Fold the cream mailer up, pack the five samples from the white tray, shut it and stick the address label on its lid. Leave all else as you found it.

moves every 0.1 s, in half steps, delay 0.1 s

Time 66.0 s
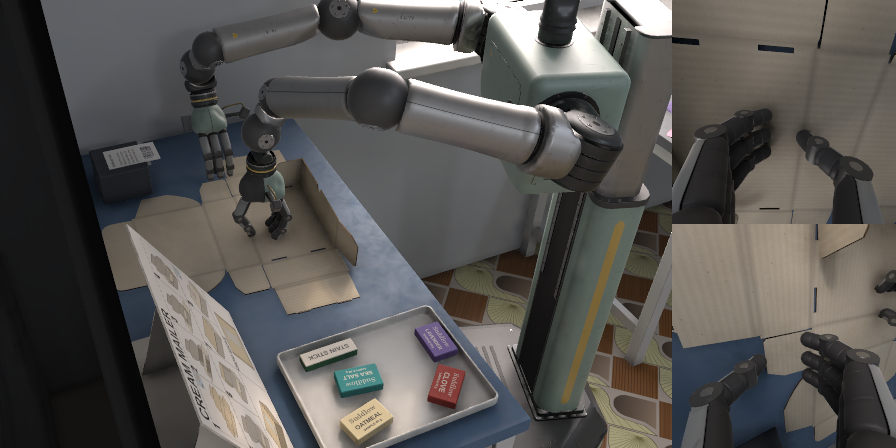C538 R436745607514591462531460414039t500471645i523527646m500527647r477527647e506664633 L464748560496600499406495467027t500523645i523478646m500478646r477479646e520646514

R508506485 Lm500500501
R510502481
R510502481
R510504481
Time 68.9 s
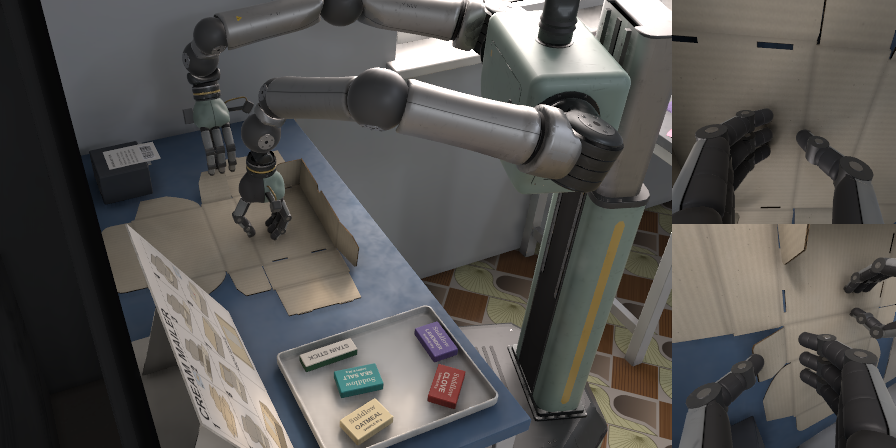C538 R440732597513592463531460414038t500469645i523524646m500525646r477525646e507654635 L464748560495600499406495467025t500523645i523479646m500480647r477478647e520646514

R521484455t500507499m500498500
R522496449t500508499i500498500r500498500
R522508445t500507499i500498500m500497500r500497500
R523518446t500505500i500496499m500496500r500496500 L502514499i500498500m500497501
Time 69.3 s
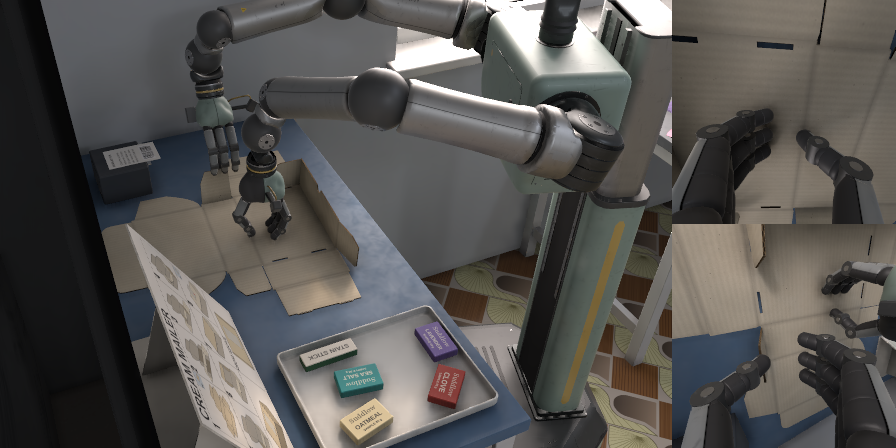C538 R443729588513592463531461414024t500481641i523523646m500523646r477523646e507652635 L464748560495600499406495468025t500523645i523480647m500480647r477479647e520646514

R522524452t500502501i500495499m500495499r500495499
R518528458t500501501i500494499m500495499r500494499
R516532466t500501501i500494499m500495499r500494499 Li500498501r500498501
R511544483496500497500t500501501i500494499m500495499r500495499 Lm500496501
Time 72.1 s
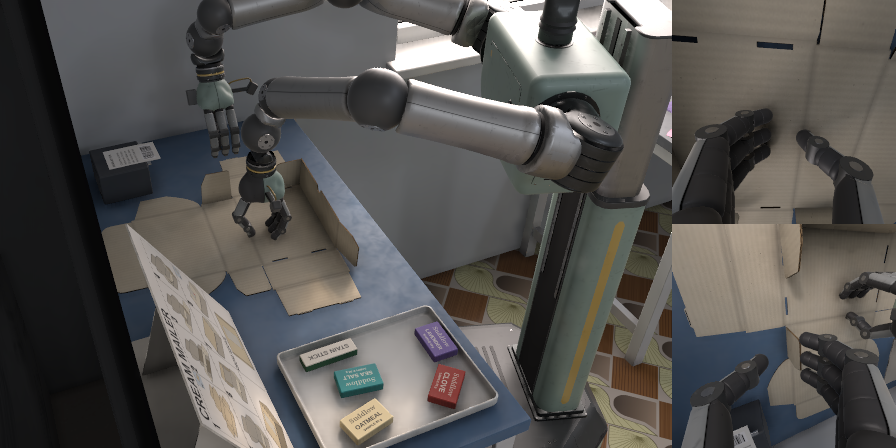C538 R441724607511595469532467411035t500473645i523526646m500526646r477525647e509646640 L464748560495600499406495467027t500523645i523479646m500478646r477478647e520646514

R501520586497500499500t500500501i500499500m500499500r500499500
R506536583497500499500
R509550575497498499500t500496501
R509564559496498497500
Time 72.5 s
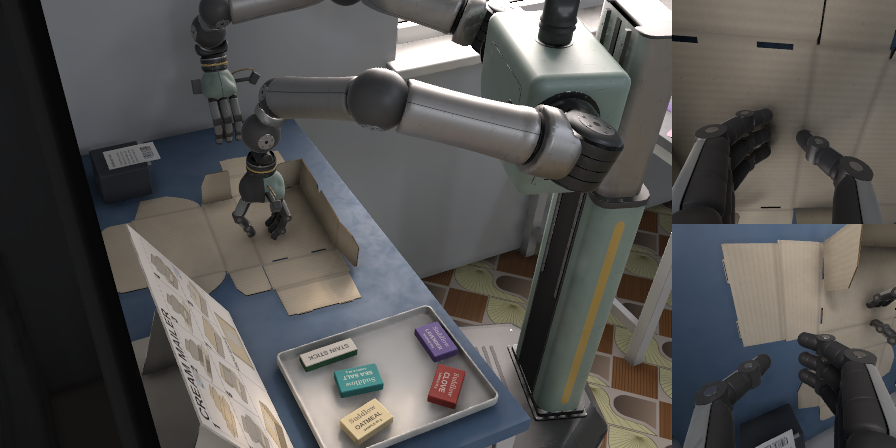C538 R442731625512594467533465412032t500475645i523524646m500524646r477524646e510650649 L464748560495600499406495468027t500523645i523479646m500478646r477479647e520646514

R507576537496500497500
R505574518
R503554505
R504530495 Li500498501
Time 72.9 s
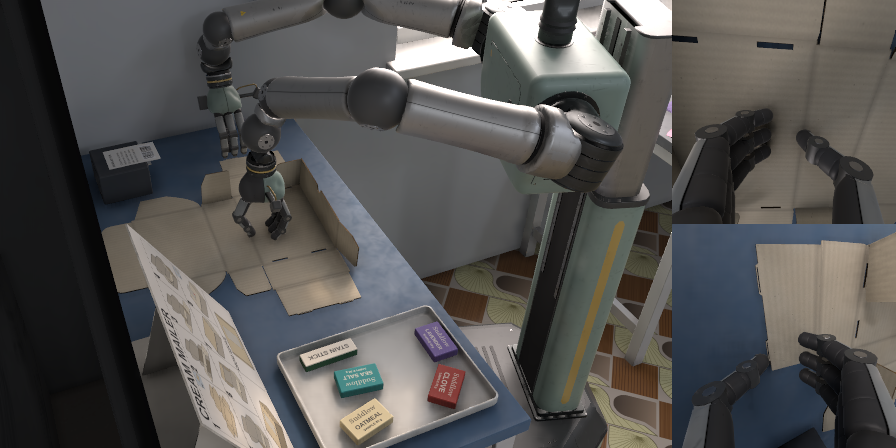C538 R442746630513593465532463413033t500474645i523524646m500524646r477524646e509659651 L464748560496600499405495468027t500523645i523479646m500478646r477479647e520646514

R507512487
R508504482 Lm500497502
R509504479 Li500497501
R511504478t500498501
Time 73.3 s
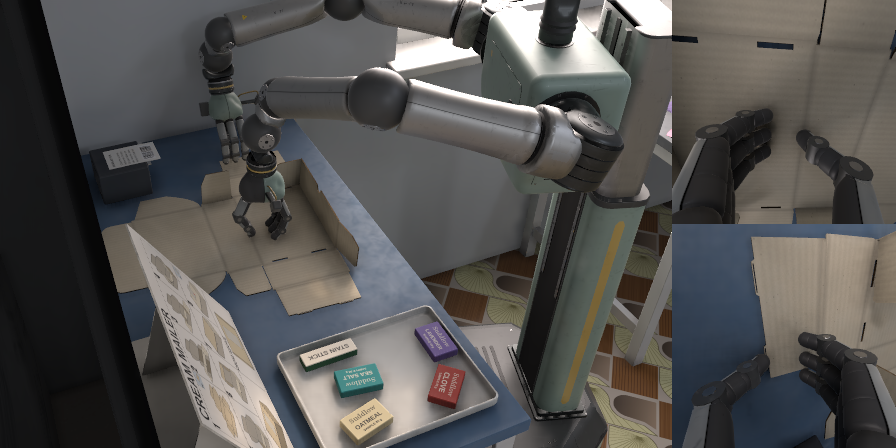C538 R443747628513593466532464413032t500475644i523524646m500524646r477524646e510659653 L464748560495600499406495468026t500523645i523479647m500479647r477479647e520646514

R511504478
R511504478
R508504482
R508502486 Lr500500501
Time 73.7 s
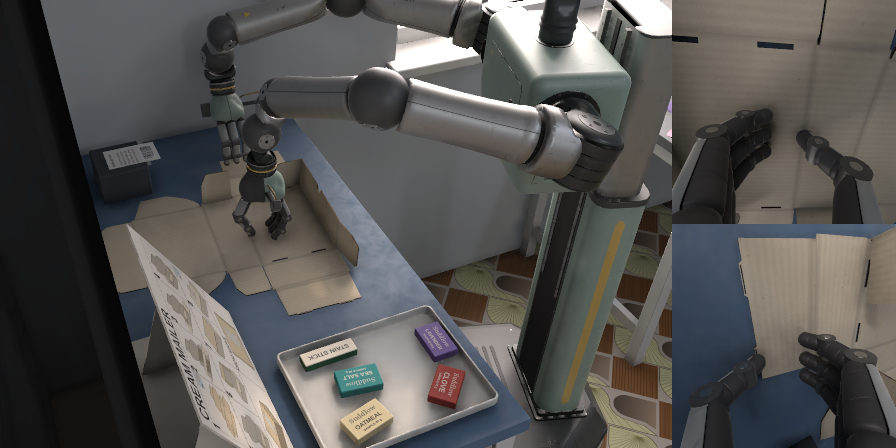C538 R444746626512594467532465412038t500469646i523524646m500524646r477524646e510658654 L464748560495600499405495468026t500523645i523479647m500479647r477479647e520646514

R508502489t500505499
R506500490t500507499
R506496490t500509499 Li500497501m500497501
R506494490t500510498 Lr500500501
R506490490t500512498
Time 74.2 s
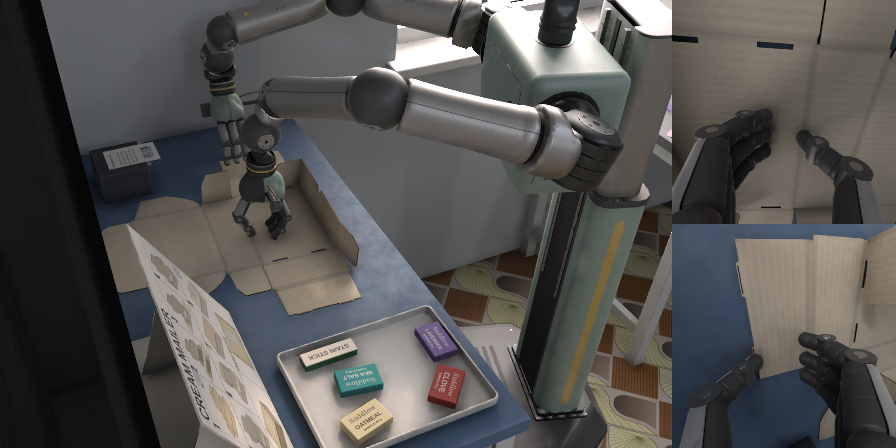C538 R444745626512593466532464412039t500467646i523524646m500524646r477524646e510658654 L464748560496600499405495468026t500523645i523479647m500478647r477479647e520646514

R505484488t500513498
R507482487t500514497 Lm500498501
R508478485t500515497
R508476482t500516496
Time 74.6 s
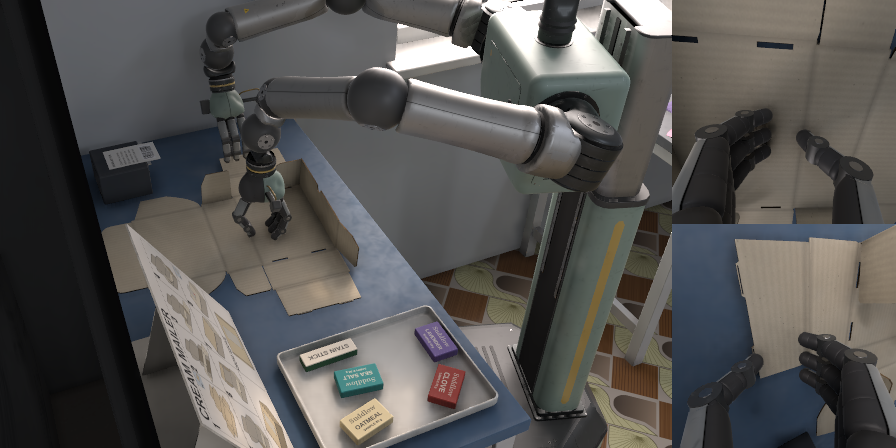C538 R444743626512593466532464412039t500468646i523524646m500524646r477524646e511656654 L464748560496600499405495468026t500523645i523479647m500478647r477479647e520646514

R510472476t500517496
R512472473t500518496
R513474470t500519495
R513480466t500519495
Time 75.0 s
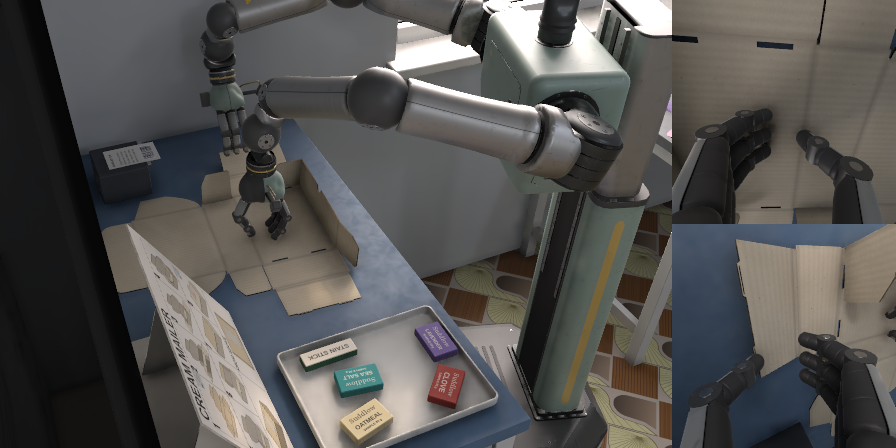C538 R445737623512593466532464412034t500473645i523524646m500524646r477524646e511652655 L464748559495600499405495468026t500523645i523479647m500479647r477479647e520646514

R511478474497500499500t500501500
R513480477t500492502 Lr500499500
R513488500503500501500t500488503i500502500m500502500r500502500
R519502535508500502500t500487502i500505500m500505500r500506500
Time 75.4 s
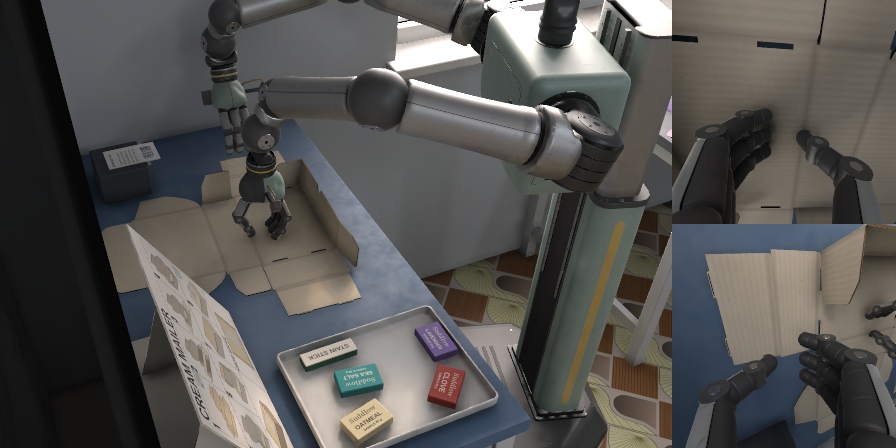C538 R447733617513593466533463413027t500480643i523524646m500524646r477524646e512650657 L464748559495600499406495468026t500523645i523479647m500479647r477479647e520646514

R523516558512500505500t500487501i500508500m500508500r500509500
R523528563515500506500t500489500i500509500m500508500r500509500
R519544547515500506500i500506500m500506500e511508528 Li500498501
R515564519515500506500t500496500e501516511
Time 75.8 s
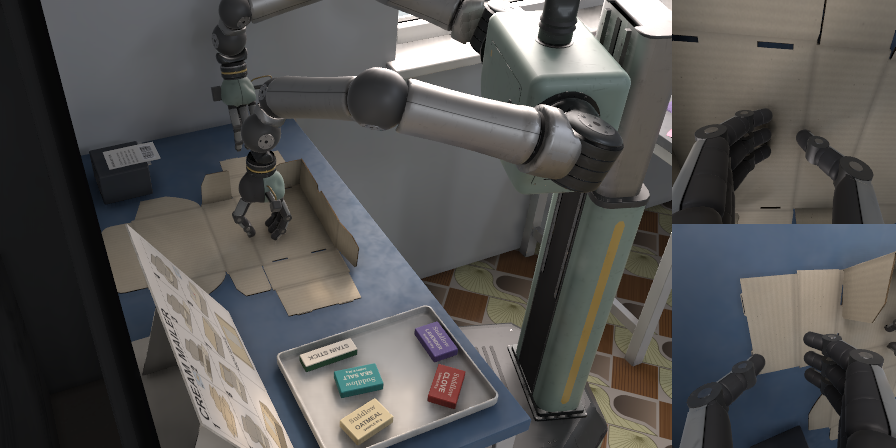C538 R452737630509596474533473410047t500467645i523532646m500532646r477532647e517650667 L464748559496600498406495467026t500523645i523479647m500478646r477479646e520646514

R511558503513500502500e496522500 Lm500499501r500499501
R505530497505500502500e495512496
Re498502496
hold
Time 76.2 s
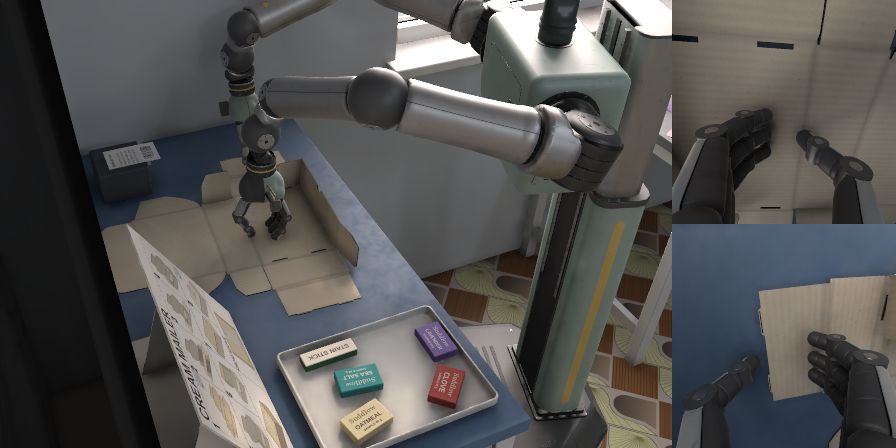C538 R453747631507598481534479408052t500465645i523534646m500534646r477534646e516652667 L464748559496600498406495467026t500523645i523479647m500478646r477479646e520646515

hold
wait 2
R499498498
hold
hold
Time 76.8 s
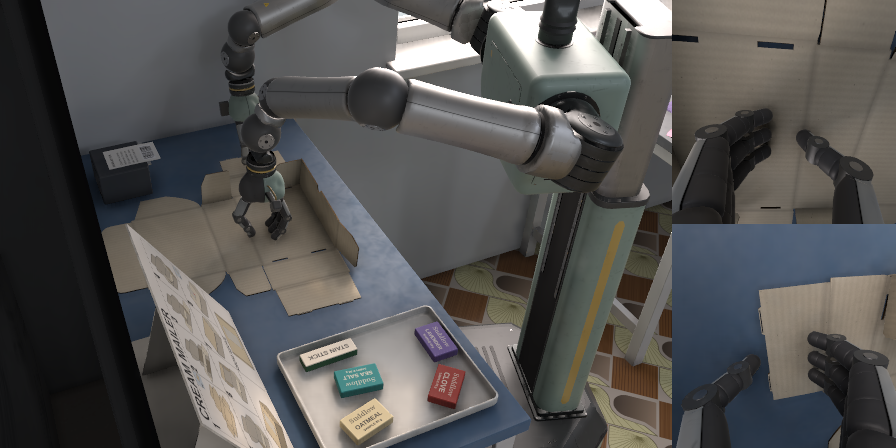C538 R453747631507598480534479408052t500465645i523534646m500534646r477534646e516652667 L464748560496600498406495468026t500523645i523479647m500479646r477479646e520646514

hold
R482496501505500502500t500503500i500497500m500497500r500497500
R462496500511500503500t500505500i500495500m500495500r500495500
R455498488512500505500
R461504478511500503500t500505500i500495500m500495500r500495500
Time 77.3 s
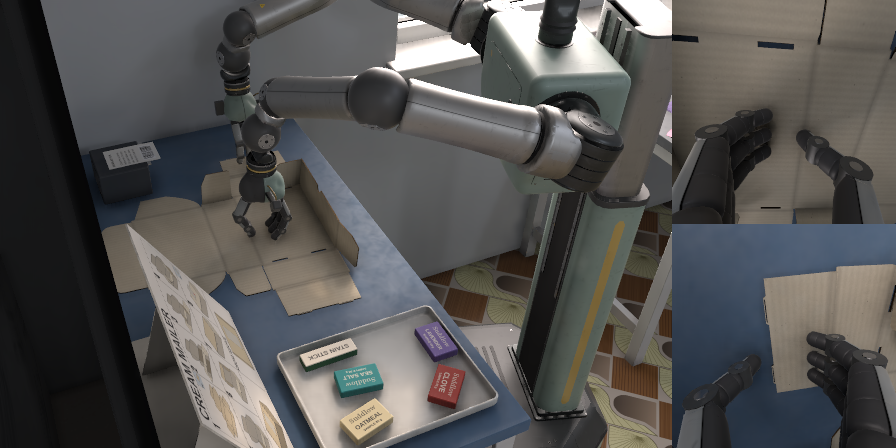C538 R448746631506599485534484407047t500467645i523531646m500531646r477532647e513653659 L464748560496600498406495468026t500523645i523479646m500479646r477479646e520646514

R478512485506500503500t500505500i500495500m500495500r500495500
R494516494t500505500i500495500m500495500r500495500
R501510502i500498500m500498500r500498500
R503508496t500512497i500494499m500494499r500494499 Lr500498501
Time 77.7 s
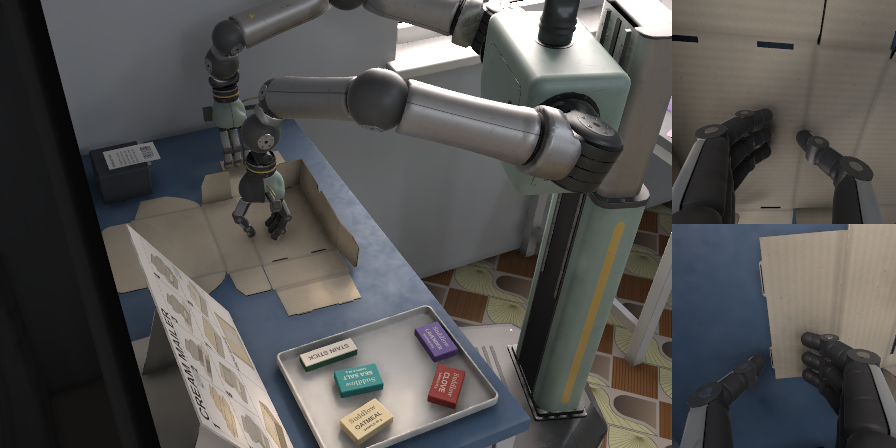C538 R443748629504599489534488407036t500472645i523526646m500526646r477526647e511654654 L464748560496600498406495467026t500523645i523479647m500479646r477479646e520646515

R505508488t500520494i500490498m500490498r500490498 Lm500499502
R508506482t500518494 Lr500498502
R509502479t500494502i500503501m500503501r500502501
R512502475499500498500t500489504
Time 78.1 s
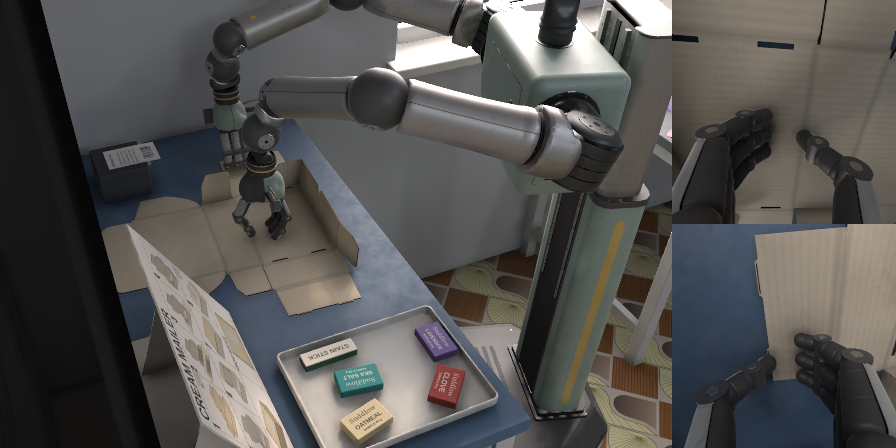C538 R443749628503599489534489407017t500482642i523517645m500517645r477518645e511654654 L464748559496600498406495467026t500523645i523479647m500479647r477479647e520646514

R512502473t500489504 Li500498501r500498501
R510506476t500493502
R508508485m500501500
R506508490t500501500r500501500 Lm500498501r500497501
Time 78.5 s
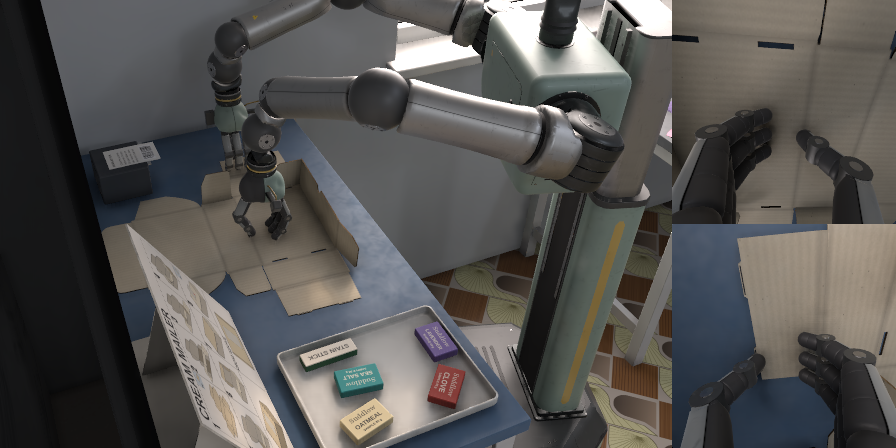C538 R445748624503599490534490406039t500468646i523524647m500524647r477524647e511654653 L464748560495600499406495467026t500523645i523478647m500479647r477479647e520646515

R505506493t500504500
R504504495t500506500
Rt500508500
R504504495t500509499
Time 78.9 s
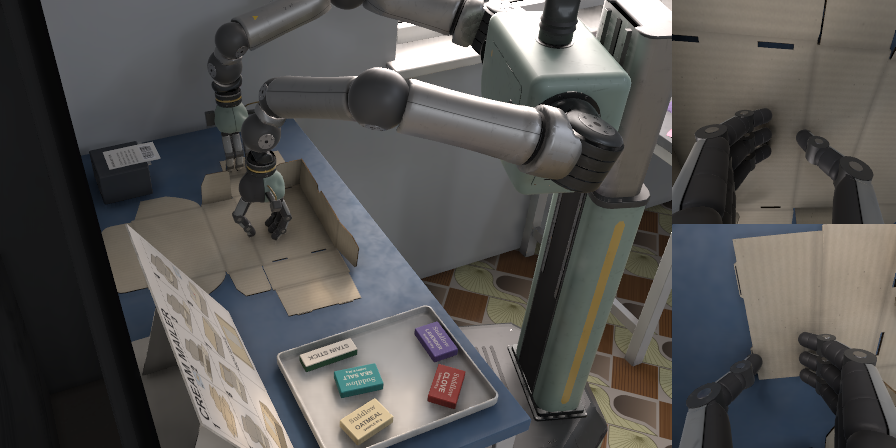C538 R445748624503599490534490407040t500467646i523524647m500524647r477524647e511653653 L464748559496600499406495467026t500523645i523478647m500479647r477479647e520646514

Rt500510499 Lm500498500r500497500
Rt500511498 Li500499500
Rt500512498
R505502493t500513498
R504500491t500513497 Lm500499501
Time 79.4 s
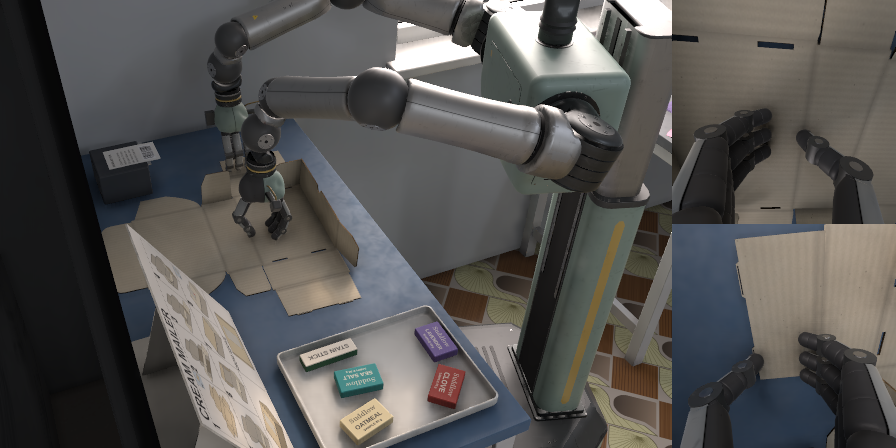C538 R445748624503599490534490406038t500469646i523524647m500524647r477524647e511653654 L464748560496600498406495467026t500523645i523478646m500479646r477479646e520646515

R504498491495498498500t500514497 Li500500501
R506496490t500515497
R506494490495500498500t500515496
R506492490494500497500t500516496 Lr500497501
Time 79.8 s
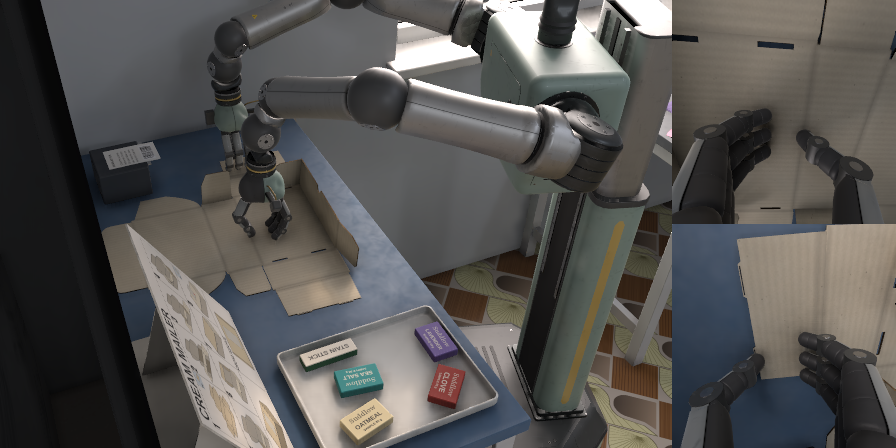C538 R445747625504599489534488407037t500469646i523524647m500524647r477524647e511653654 L464748559496600498406495467026t500523645i523478646m500479646r477479646e520646514

R503488489t500516496 Lr500497502
R503486489494498497500t500516496
R504484486492498498500t500516495
R504482486489500497500t500517495 Li500500501m500499502
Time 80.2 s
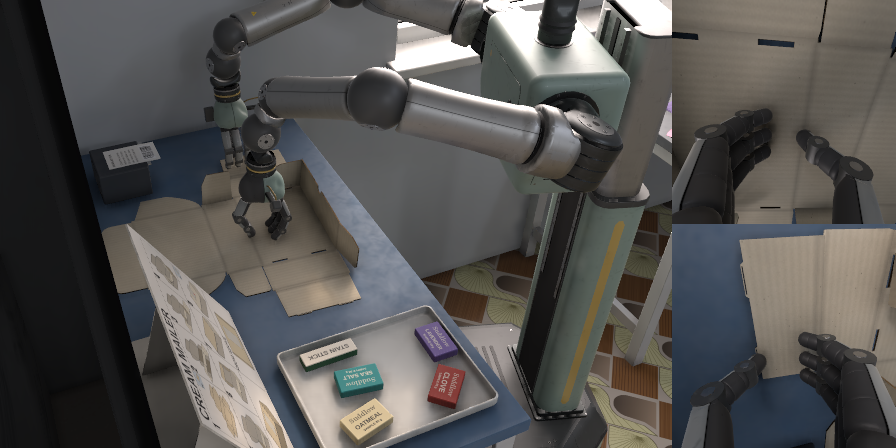C538 R445745625505599486534485407036t500471646i523524647m500524647r477524647e511653655 L464748559496600498406495467026t500523645i523479646m500479646r477479646e520646514

R506476485486500496500
R507472483485498494500t500517495
R508472477483498493500t500518495 Li500500501m500498501
R509472475483498493500t500518494
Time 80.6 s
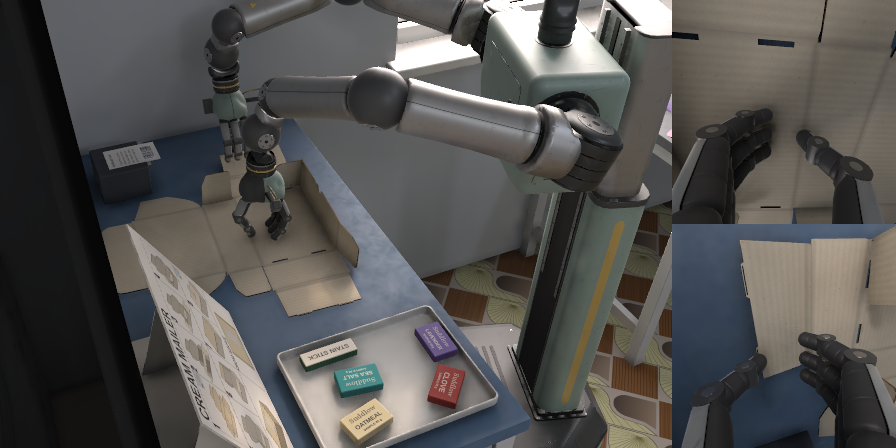C538 R445740624508597478533477409033t500474645i523524647m500524647r477524647e512651655 L464748559496600498406495467026t500523645i523479647m500479647r477479647e520646514

R507472483484500495500t500502499
R508470485483500493500t500491503
R509474484483500493500t500488504
R510480485486500496500i500499500m500499500r500499500 Li500499501
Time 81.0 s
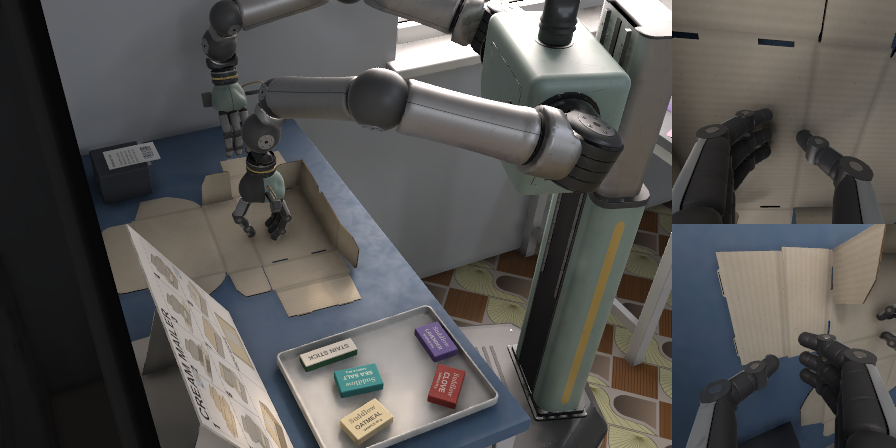C538 R447734619513593466533464413025t500482643i523524647m500524647r477524647e512651656 L464748559496600498406495467026t500523645i523479647m500479647r477479647e520646514

R516494516499500498500t500491501i500503500m500503500r500503500 Lm500497501
R521510550513500502500t500490501i500507500m500507500r500507500
R523524563517500507500t500488500i500510500m500510500r500510500
R522536557517500507500
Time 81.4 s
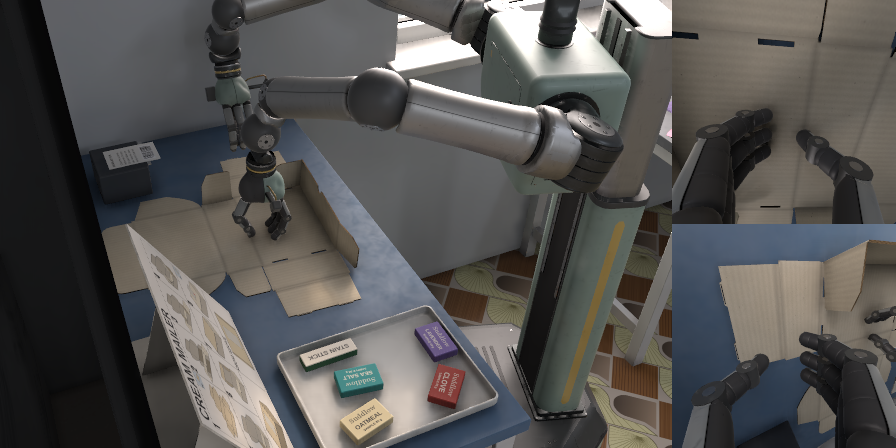C538 R450734625512594468533466412039t500471645i523528647m500528647r477528647e515650664 L464748559496600498406495467026t500523645i523479647m500479647r477479647e520646515

R517556532519500506500
R513568507519500506500
R510546497512500505500
R504514498 Li500499500
